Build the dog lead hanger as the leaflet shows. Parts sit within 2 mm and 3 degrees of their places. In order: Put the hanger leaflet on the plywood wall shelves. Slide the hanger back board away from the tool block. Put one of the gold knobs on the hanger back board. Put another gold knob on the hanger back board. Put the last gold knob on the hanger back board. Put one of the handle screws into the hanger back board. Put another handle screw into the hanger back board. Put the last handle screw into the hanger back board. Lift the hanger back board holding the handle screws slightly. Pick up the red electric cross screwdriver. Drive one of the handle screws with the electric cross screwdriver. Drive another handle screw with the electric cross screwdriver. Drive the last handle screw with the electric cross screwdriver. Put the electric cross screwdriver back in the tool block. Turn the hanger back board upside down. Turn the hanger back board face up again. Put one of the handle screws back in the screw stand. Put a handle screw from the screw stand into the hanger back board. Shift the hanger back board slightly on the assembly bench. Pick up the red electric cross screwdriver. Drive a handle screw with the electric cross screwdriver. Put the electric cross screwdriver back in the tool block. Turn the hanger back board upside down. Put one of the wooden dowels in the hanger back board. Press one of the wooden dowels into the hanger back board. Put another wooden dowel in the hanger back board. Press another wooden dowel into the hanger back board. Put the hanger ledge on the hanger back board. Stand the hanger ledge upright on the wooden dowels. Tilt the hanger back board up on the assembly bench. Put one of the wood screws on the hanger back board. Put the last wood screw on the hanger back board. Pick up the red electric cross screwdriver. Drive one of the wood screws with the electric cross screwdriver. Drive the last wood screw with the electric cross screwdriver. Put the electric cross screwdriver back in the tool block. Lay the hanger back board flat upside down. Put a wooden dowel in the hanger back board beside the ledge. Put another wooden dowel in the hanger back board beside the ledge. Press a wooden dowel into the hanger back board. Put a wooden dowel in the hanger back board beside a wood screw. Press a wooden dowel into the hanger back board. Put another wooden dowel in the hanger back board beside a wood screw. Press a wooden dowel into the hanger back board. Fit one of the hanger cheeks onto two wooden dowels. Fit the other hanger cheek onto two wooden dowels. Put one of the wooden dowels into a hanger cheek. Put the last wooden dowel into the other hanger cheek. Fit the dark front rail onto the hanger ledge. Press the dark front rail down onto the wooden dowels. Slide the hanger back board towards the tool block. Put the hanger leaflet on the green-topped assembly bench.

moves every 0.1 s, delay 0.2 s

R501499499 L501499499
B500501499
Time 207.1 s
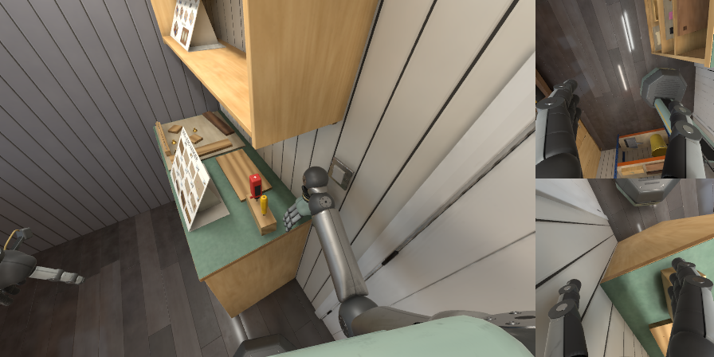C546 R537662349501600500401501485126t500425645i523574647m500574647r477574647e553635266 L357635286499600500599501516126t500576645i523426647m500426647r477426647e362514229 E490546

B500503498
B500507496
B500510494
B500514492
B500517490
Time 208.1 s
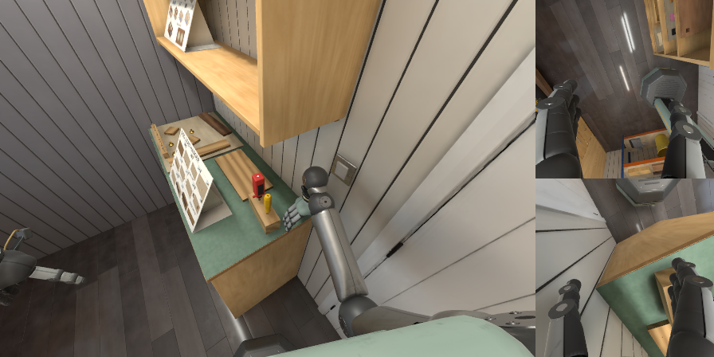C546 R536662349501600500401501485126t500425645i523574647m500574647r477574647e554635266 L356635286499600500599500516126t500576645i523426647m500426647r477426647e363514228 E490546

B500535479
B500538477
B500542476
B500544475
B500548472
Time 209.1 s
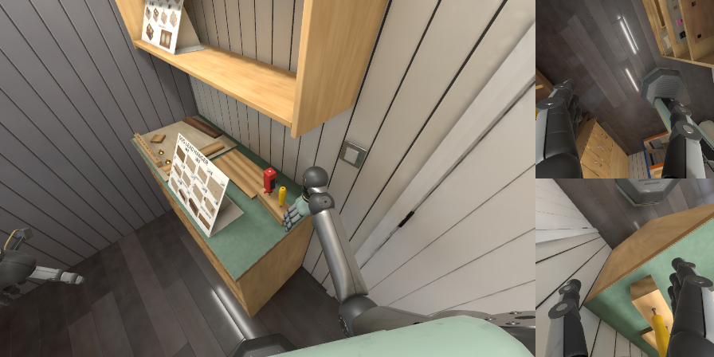C546 R536662349501600500401501485126t500425645i523574647m500574647r477574647e555635267 L356635287500600500599500516126t500576645i523426647m500426647r477426647e364514228 E490546

B501560465
B501561464
B501562464
B501564462
B501566461
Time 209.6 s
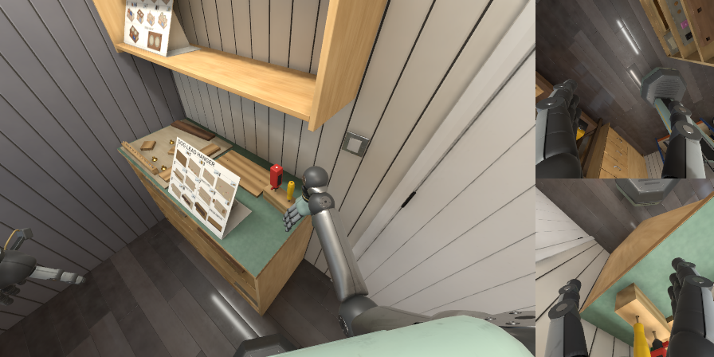C546 R537662349501600500401501485126t500425645i523574647m500574647r477574647e556635267 L356636287500600500599500516126t500576645i523426647m500426647r477426647e365514228 E490546

B501565462
B501567461
B501568460
B501569459
B501568460
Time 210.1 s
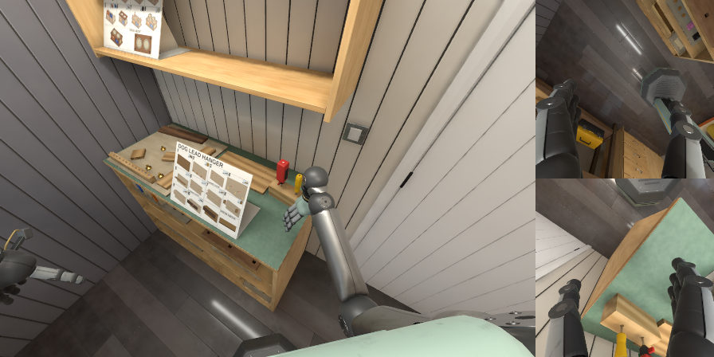C546 R536662349501600500401501485126t500425645i523574647m500574647r477574647e556635268 L356635287500600500599500516126t500576645i523426647m500426647r477426647e365514227 E490546

B501568460
B502569459
B502568460
R501500500 B501567461
B501569460
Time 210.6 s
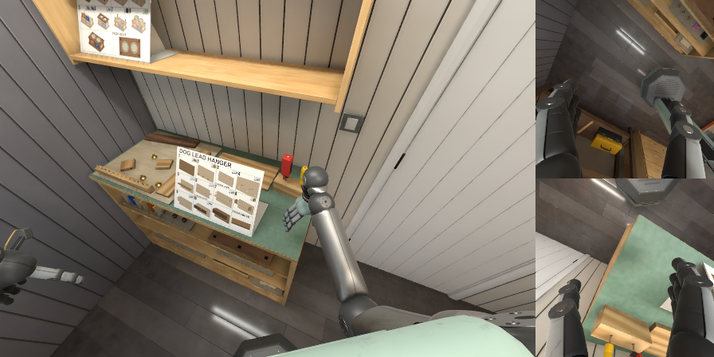C546 R537662349501600500401501485126t500425645i523574647m500574647r477574647e556635268 L357635287500600500599500516126t500576645i523426647m500426647r477426647e365514228 E490546

B501568460
B501568460
B501566461
B501565462
B501564463
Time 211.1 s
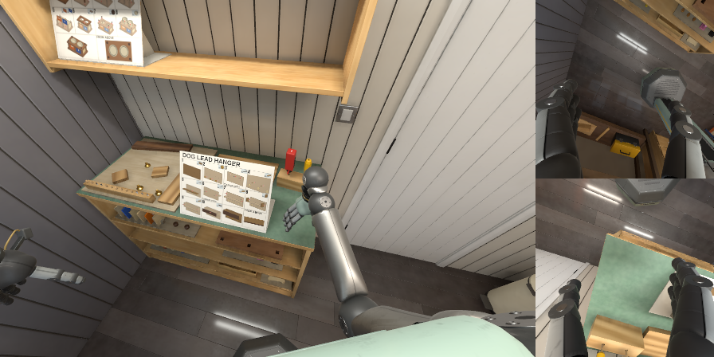C546 R537662349501600500401501485126t500425645i523574647m500574647r477574647e556635268 L357635287500600500599500516126t500576645i523426647m500426647r477426647e365514228 E490546

B501561465
B501560464
B501558465
B501556467
B500554469
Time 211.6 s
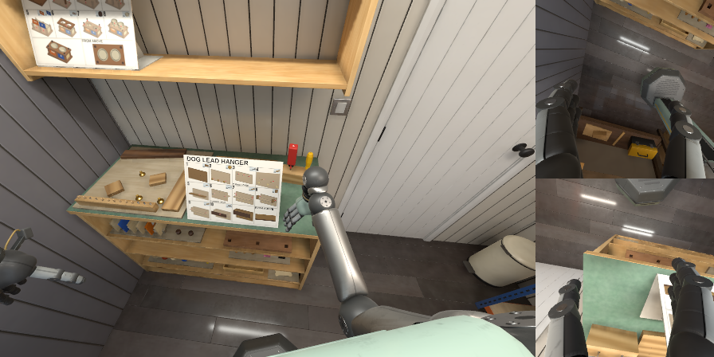C546 R537662349501600500401501485126t500425645i523574647m500574647r477574647e556635267 L357635287500600500599500516126t500576645i523426647m500426647r477426647e365514228 E490546

B500552470
B500550470
B501547472
B500544474
B500542475
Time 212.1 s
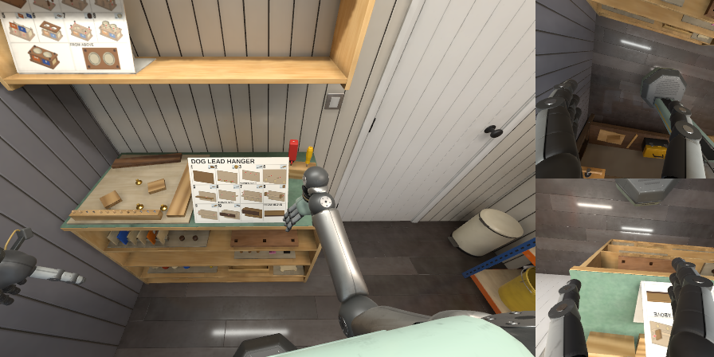C546 R537662349501600500401501485126t500425645i523574647m500574647r477574647e555635267 L357635287500600500599500516126t500576645i523426647m500426647r477426647e364514228 E490546

B500538477
B500536479
B500534481
B500531483
B500527484
